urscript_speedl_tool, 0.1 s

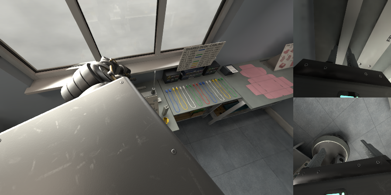R 238 956 -394, 0 100 -1, -17 -1 -99, 110. L -193 839 647, -2 100 6, 26 7 -96, 28. Base. Head 55 57. Camera 1610, 0 84 55, 100 0 0

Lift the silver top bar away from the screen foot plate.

speedl(in_tool([0.000, 0.000, 0.000, 0.00, 0.00, 0.00]), a=5) # right
rq_move(0) # right
speedl(in_tool([-0.003, 0.063, -0.115, 0.00, 0.00, 0.00]), a=5) # left
rq_move(254) # left
set_base([0.000, 0.000, 0.00])
set_head([0.00, 0.00])
